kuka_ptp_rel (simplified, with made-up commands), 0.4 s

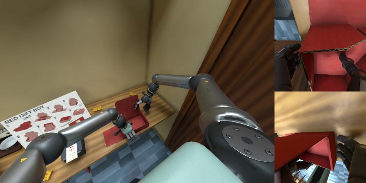R joints 76 57 -98 74 -58 24 -151, 560 -346 888, 4 47 -88, -16 -87 -47, 86, tips 0 -53 144, 23 50 146, 0 50 147, -23 50 147. L joints 67 -8 -103 62 -53 -6 -29, 461 -193 800, -3 -33 -94, 100 -9 0, 97, tips 0 58 145, 23 -56 147, 0 -56 147, -23 -56 147. Torso joints 814. Base. Camera 124 -45 1550, 64 -39 -66, -52 -86 0

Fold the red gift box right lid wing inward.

R: PTP_REL {A1 0.36, A2 -1.98, A3 -0.36, A4 -3.02, A5 -0.40, A6 0.96, A7 -0.74}
R: GRIP(87.0)
L: PTP_REL {A1 0.01, A2 0.10, A3 0.02, A4 0.17, A5 0.01, A6 -0.07, A7 0.04}
L: GRIP(98.5)
